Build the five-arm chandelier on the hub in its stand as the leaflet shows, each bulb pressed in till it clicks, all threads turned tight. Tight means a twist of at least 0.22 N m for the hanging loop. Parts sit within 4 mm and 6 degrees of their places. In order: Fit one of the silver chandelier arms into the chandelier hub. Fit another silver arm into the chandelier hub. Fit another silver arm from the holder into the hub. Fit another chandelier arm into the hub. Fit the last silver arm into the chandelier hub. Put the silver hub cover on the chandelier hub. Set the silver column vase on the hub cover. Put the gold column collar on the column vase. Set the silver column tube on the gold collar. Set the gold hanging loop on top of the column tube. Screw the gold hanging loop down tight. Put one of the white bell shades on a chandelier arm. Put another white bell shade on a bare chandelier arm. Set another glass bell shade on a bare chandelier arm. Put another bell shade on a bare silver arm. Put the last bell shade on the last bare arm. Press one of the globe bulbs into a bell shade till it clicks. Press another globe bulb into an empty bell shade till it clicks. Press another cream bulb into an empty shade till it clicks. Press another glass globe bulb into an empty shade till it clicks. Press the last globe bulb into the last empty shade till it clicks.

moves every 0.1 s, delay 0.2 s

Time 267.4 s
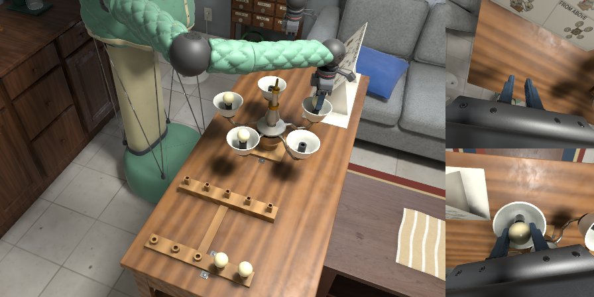C546 R589729529497600499489498401041e474646484 L576730631500600500479500402022e591650754

hold
hold
R498503500
R498508500
R498511500
R497513499
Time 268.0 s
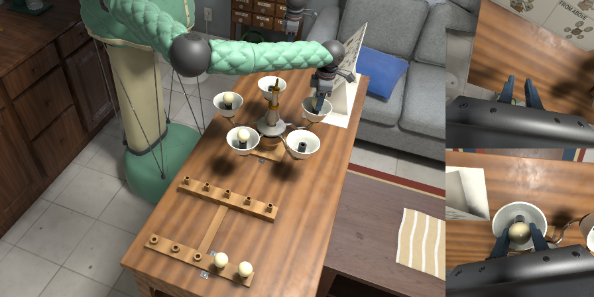C546 R589730529497600499489498401041e474647484 L576730631500600500479500402022e591650754

R497515499
R497516499
hold
R496514499
R496508499
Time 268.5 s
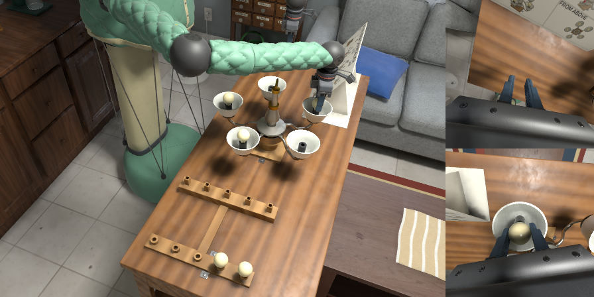C546 R589731529498600499489498401041e475648485 L575730631500600500479500402022e591650754

R496502499
R496497500
R496493500500500500500
hold
hold
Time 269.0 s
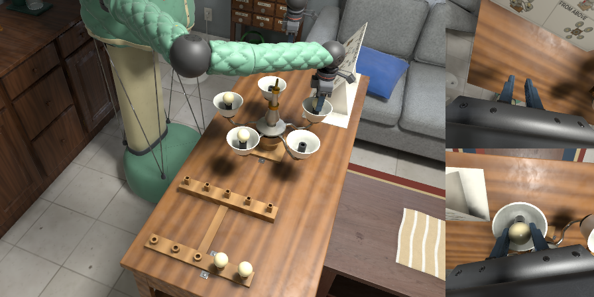C546 R589730529498600499489499401041e474647484 L576730631500600500479500402022e591651754

hold
hold
R499497500
R498499500500500500500
hold
hold
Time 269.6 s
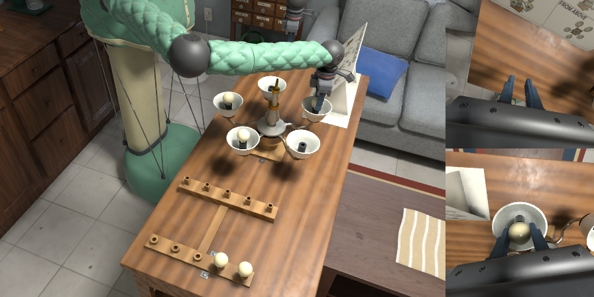C546 R588730529498600499489498401041e474647484 L576730631500600500479500402022e591650754

hold
R499498499500500500513
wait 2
R498498500
R498498500
R499495500
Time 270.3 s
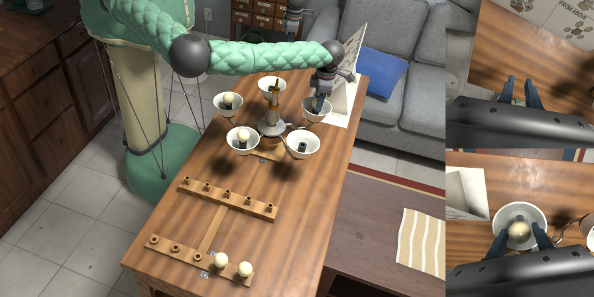C546 R588730529498600499489498401054e474647484 L576730631500600500479500402022e591650754

R500490500500501500500
R499484500
R499480500
R497477496
R494477491
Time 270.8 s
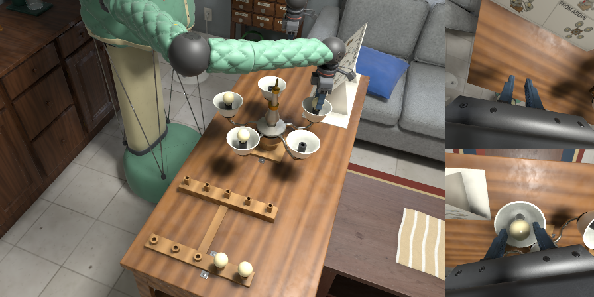C546 R589725529497600499488498401054e473645484 L576730631500600500479500402022e591650754

R488479479500501500500
R483483467
R478489457501501500500
R475494452501501500500e473500486
R473498449500501500500
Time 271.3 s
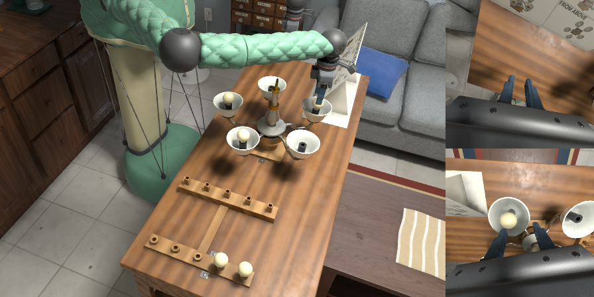C546 R583715519498600499487498401054e463641478 L576730631500600500479500402022e591650754

R474500450500501500500
R474503450500501499500
R474506450500502499512
R474509451
R475512451500502500500e480509493
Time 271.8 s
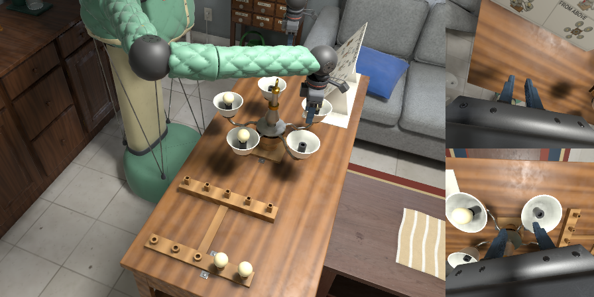C546 R570716491499600500485499401054e444643470 L576730631500600500479500402022e590651754

R476513451e482509494
R476512450e484511495
R476513450500501500500e487512496
R475514450e487510497
R475512450499501499500
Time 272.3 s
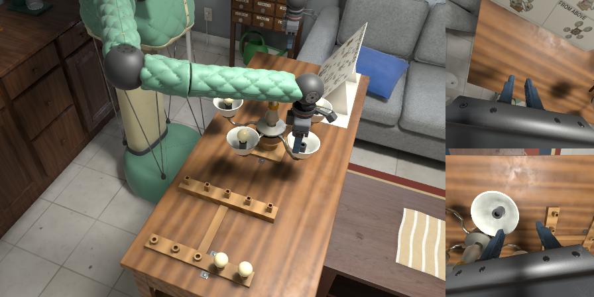C546 R557723465499600500483500401066e430647466 L575730631500600500479500402022e591651754

R476513452
R476512452500501500500
R476513452
R476513452
R476514451e502509501
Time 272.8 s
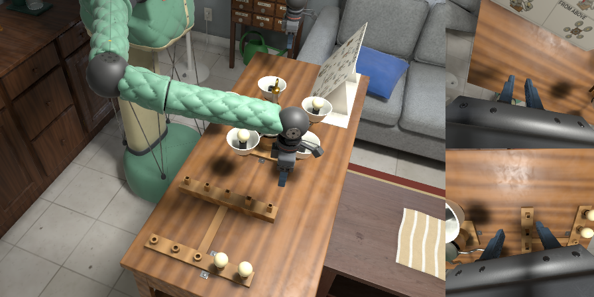C546 R544731438499600500481500402066e421651464 L575730631500600500479500402022e591651754

R476513452
R477513453499501499500
R477513453
R476513452
R476514453
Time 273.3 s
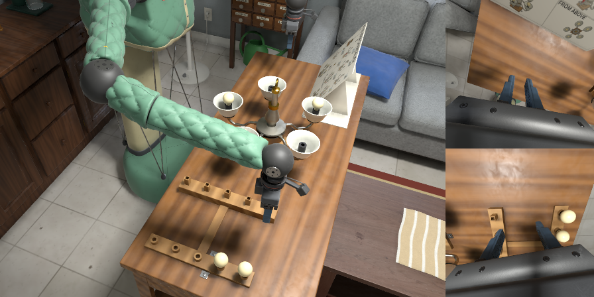C546 R531739412500600500480500402066e417656464 L575730631500600500479500402022e591651754

R478515455
R481513461500501500500
R484511468
R488509478
R492506486
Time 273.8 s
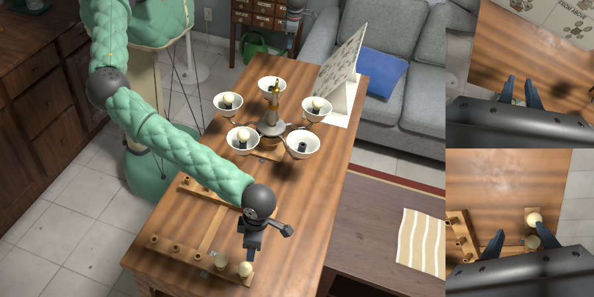C546 R519748388500600501479501402066e422662465 L575730631500600500479500402022e590651754

R496503494
hold
R499498502499500500500
hold
hold
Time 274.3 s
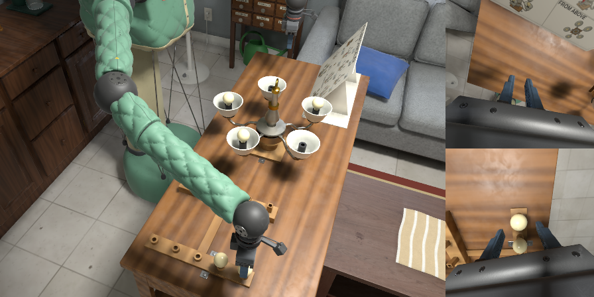C546 R516751382500600501479501402066e424664465 L575730631500600500479500402022e590651754

hold
hold
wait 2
R500505502
R500514502
R500521502
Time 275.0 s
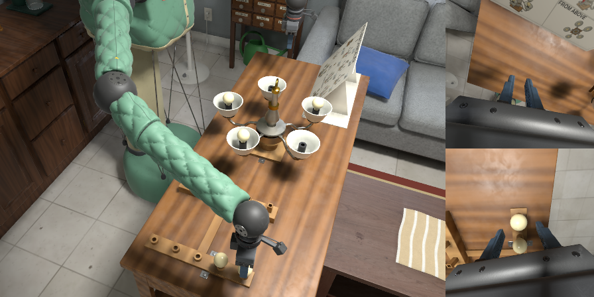C546 R516752382500600500479500402066e424665465 L575730631500600500479500402022e590650754

R499522501e523516507
R499518502
R499511502
R499505502
hold
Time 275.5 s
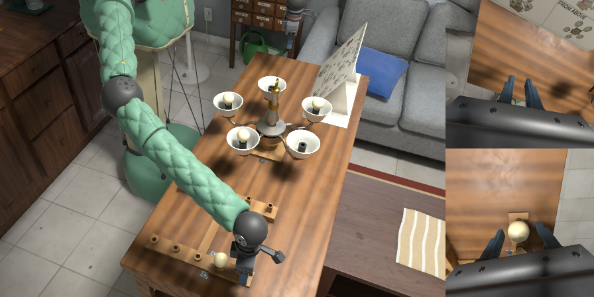C546 R516763382500600500479500402066e428670467 L575730630500600500479500402022e591650754

hold
R499498502500500500460
R499498502500500500460
R500497502500500500460
R500497502500500500460
hold
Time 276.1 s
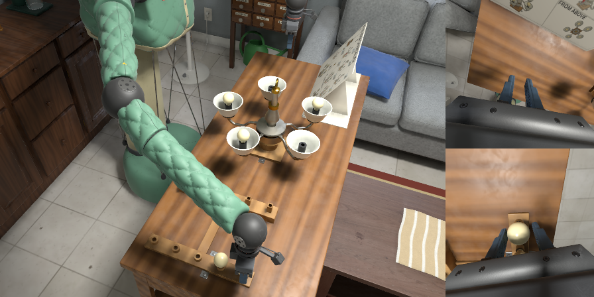C546 R516764382500600500479500402041e428670467 L575730631500600500479500402022e590650754

hold
R499493502
R499488502
R499482502
R500479503
R504477510
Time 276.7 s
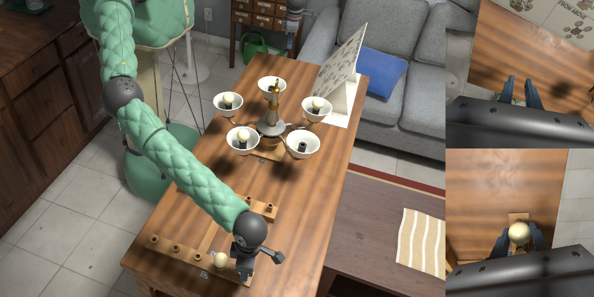C546 R516761382500600500479500402040e427668466 L575730631500600500479500402022e590650754

R508478519
R513476529500501500500
R519473538
R521472543500501500500
R522472545e507488500
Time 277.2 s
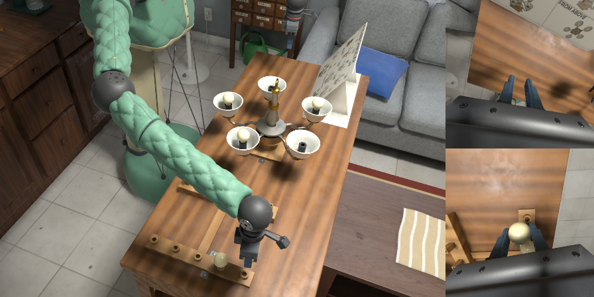C546 R521750391500600500479500402040e421661465 L575730631500600500479500402022e590650755

R523472546501502501500e511486502
R523472546
R524473547
R523476546501501500500
R523476547501502500500
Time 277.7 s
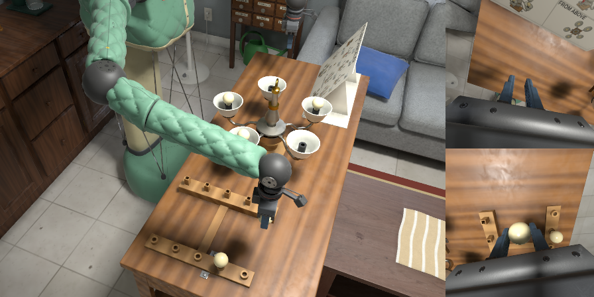C546 R534736415499600500476500403040e419653464 L575730631500600500479500402022e591650754

R523477548
R524476549500502500500e524492504
R524477548e525491505
R523478548501502500500e526491506
R523481549
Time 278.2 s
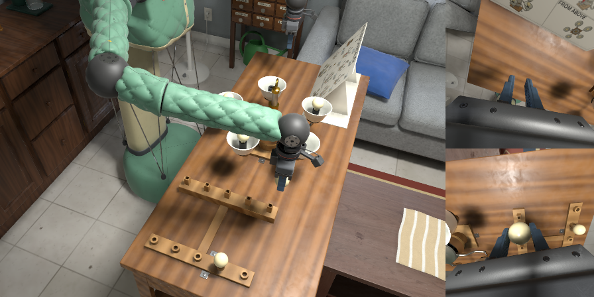C546 R547725439499600501473500404040e425647465 L575730631500600500479500402022e591650754

R524485550501502500500
R525488551
R523495549500501501500
R523500549500501501500
R519507541500502500500e531504509
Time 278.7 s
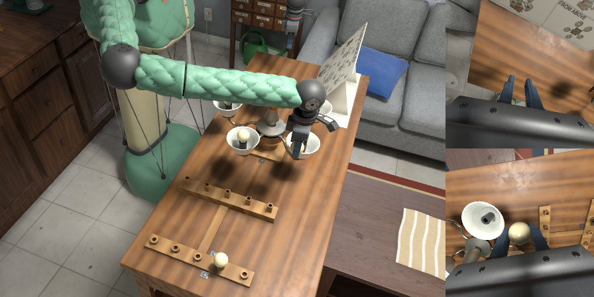C546 R560717465499600502471501404040e436644468 L575730631500600500479500402022e590651754

R513511530e526504508
R507513518501501500500e519508506
R502513508501501500500
R500507503
hold
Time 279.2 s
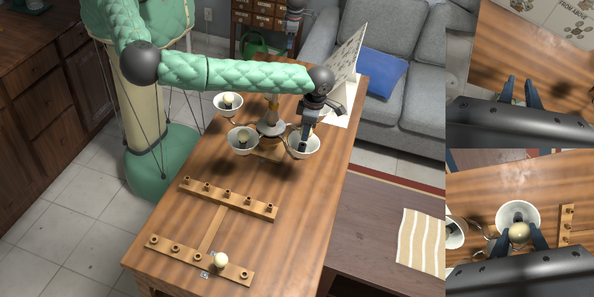C546 R569723482498600502468502405040e444645470 L576730631500600500479500402022e591650754

hold
R499498500
hold
hold
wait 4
R498500500
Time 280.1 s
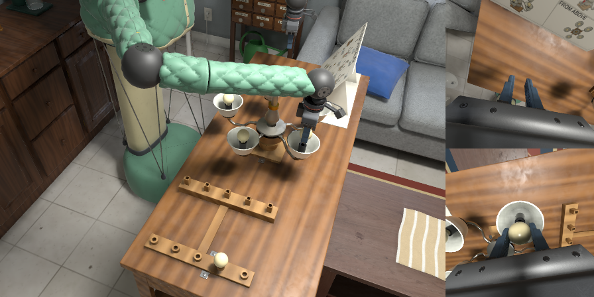C546 R569724482498600503468502405040e445646470 L576730631500600500479500402022e591650754

R498503500
R499505500
R499504500
R499504501
R499504501
R499505501
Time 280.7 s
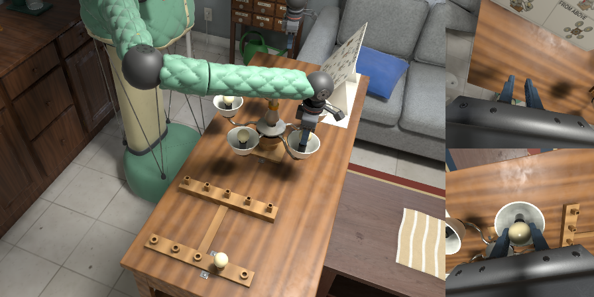C546 R569727482498600502468502405040e445647470 L576730631500600500479500402022e591650754

R498506502
R499503501
R498502501
hold
hold
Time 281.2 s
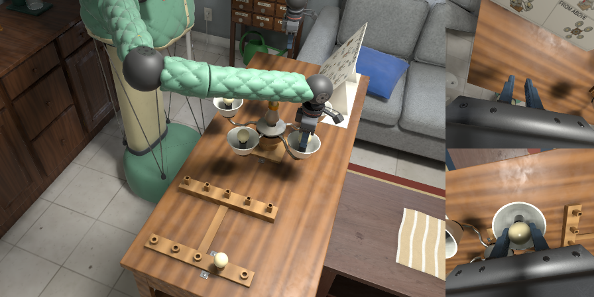C546 R569730482498600502468502405040e445648470 L576730631500600500479500402022e591650754

R499499501
R499503501
R498508501
R498511502
R498513502
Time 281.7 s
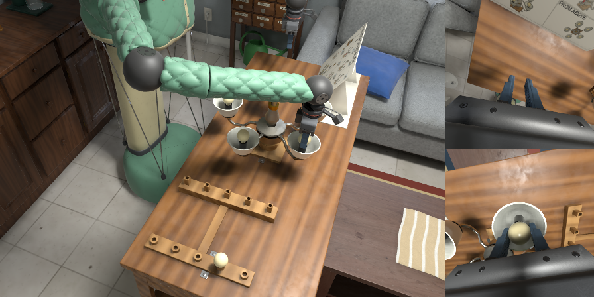C546 R569731482499600502468501405040e445649470 L575730631500600500479500402022e591650754

R498514502
R497515503
R497515503
R497514503
R497508503
R497501502
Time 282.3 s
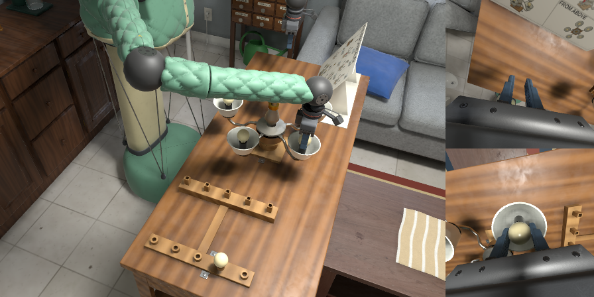C546 R569731481498600501468500405040e446650471 L575730631500600500479500402022e591651754

R497496502
R497493502
R498492502
hold
hold
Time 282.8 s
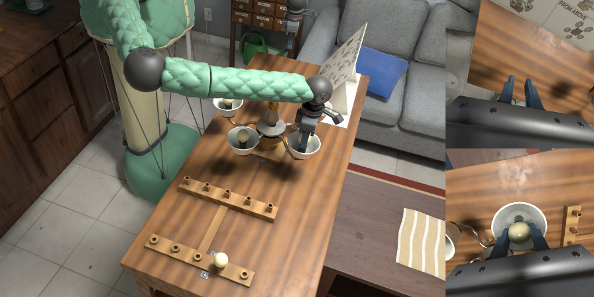C546 R569730482498600501468500405040e445649470 L576730631500600500479500402022e591651754

R499495500
R499498501500500500500
hold
hold
hold
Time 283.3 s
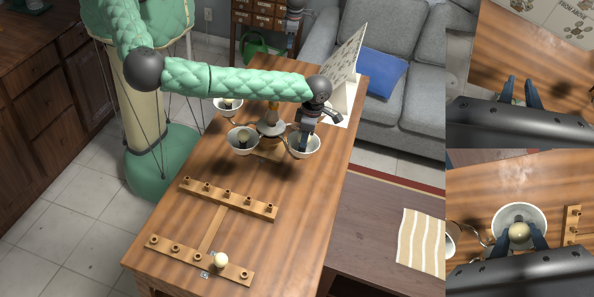C546 R569730482498600501468500405040e445649470 L575730631500600500479500402022e590650754

R499498500500500500514
hold
hold
hold
hold
R498495500501500499500
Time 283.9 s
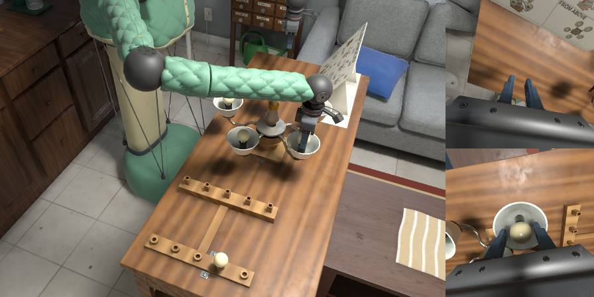C546 R569730482498600501468500405054e445649470 L576730631500600500479500402022e591650754

R499489499502501499500
R499483499
R499480500
R496477496
R492476490499501500500
R483480478
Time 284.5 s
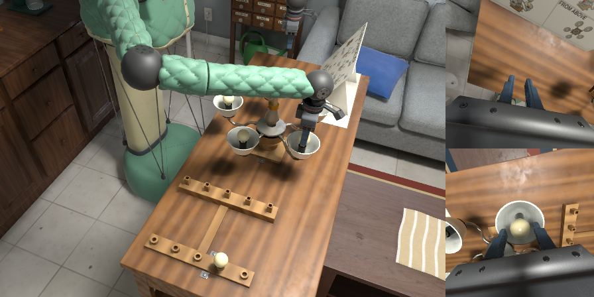C546 R569723482499600502468502405054e443646470 L575730631500600500479500402022e591650754

R475486467500501500500
R469493458500501499500e476502493
R467501456500501499512e477502494
R465506454499501500500
R466510455499501500500
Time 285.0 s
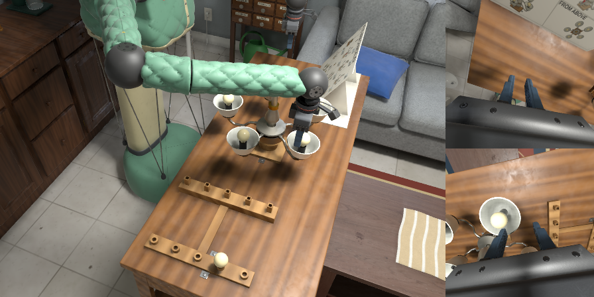C546 R557716466500600502466501406054e429644466 L575730631500600500479500402022e591650754

R467511457
R467514458500501500500
R467515458
R466516457e488509498
R467517459499500500500e489507499
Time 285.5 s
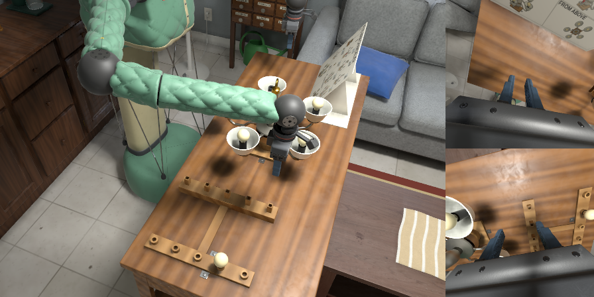C546 R539723442500600501464501407066e414649464 L575730631500600500479500402022e591650754

R468516458
R468518459
R468517459499501500500
R468519459
R468519459
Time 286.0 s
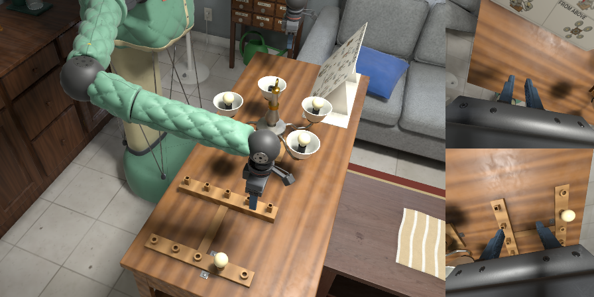C546 R522733419500600501464501407066e404653463 L575730631500600500479500402022e591651754

R469519461e504510500
R469519462e507509500
R474517467
R478516473499501500500
R485512481
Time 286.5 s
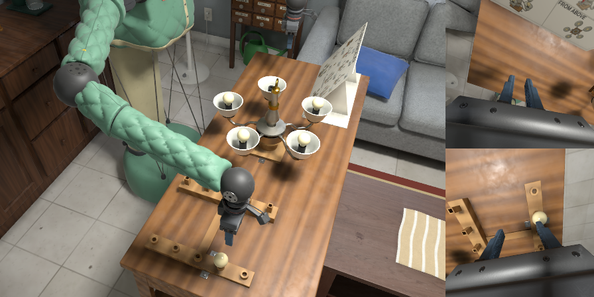C546 R505745397500600501463500407066e400657463 L575730631500600500479500402022e590650754

R490509488
R495504495
hold
hold
hold
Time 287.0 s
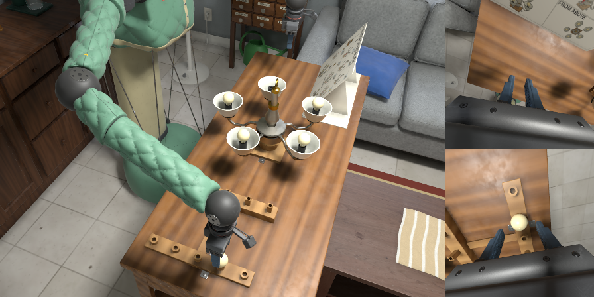C546 R499751389500600500463500407066e401660463 L575730631500600500479500402022e590650754

hold
R500498502
R500497503
R500497503
hold
hold
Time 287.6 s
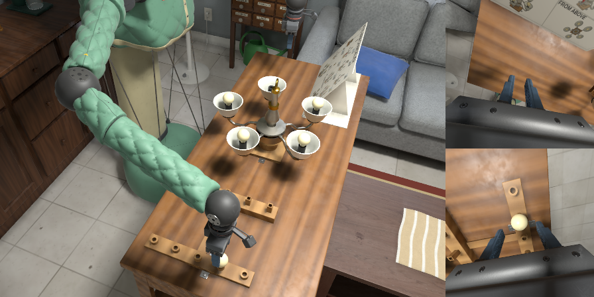C546 R499751390500600500463500407066e400660463 L575730631500600500479500402022e591650754

R500498502
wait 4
R499506502
R499515502
R499522501
R500523501
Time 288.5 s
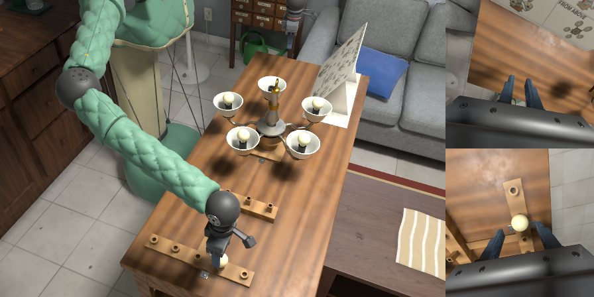C546 R499754390500600500463500407066e401661463 L575730631500600500479500402022e590650754

R500519502
R500512502
R499504501
hold
hold
